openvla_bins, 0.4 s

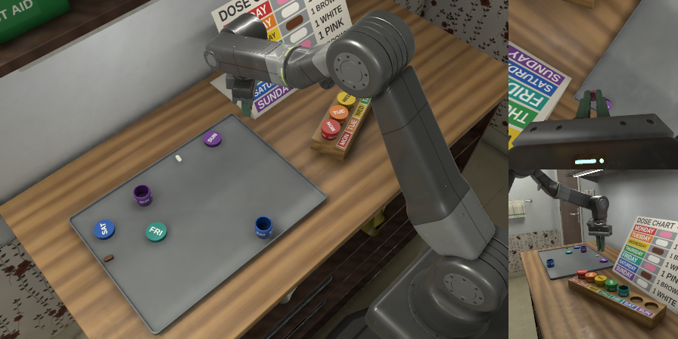R -17 -148 1223, 1 58 81, -15 80 -58, 9. Base. Camera 1856, -2 -58 -81

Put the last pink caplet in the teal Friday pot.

184 102 145 127 94 81 0 128 128 128
